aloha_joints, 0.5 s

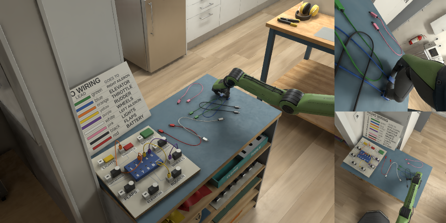R joints 52 32 42 -66 0, 632 -561 879, -20 -26 -94, 88 -47 -6, 8, tips 17 30 106, 18 63 108, 6 43 74, -10 40 67. Torso joints 667. Base. Camera 557 790 1941, 21 -72 -66, -97 -24 -4
[0.915, 0.564, 0.736, -1.144, 0.002, 0.09, 0.017, 0.030, 0.106, 0.018, 0.063, 0.108, 0.006, 0.043, 0.074, -0.010, 0.040, 0.067, 0.667, 0.000, 0.000, 0.000]

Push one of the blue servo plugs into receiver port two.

[0.915, 0.563, 0.732, -1.141, 0.002, 0.00, 0.018, 0.034, 0.106, 0.019, 0.057, 0.108, 0.006, 0.043, 0.074, -0.010, 0.040, 0.067, 0.667, 0.000, 0.000, 0.000]
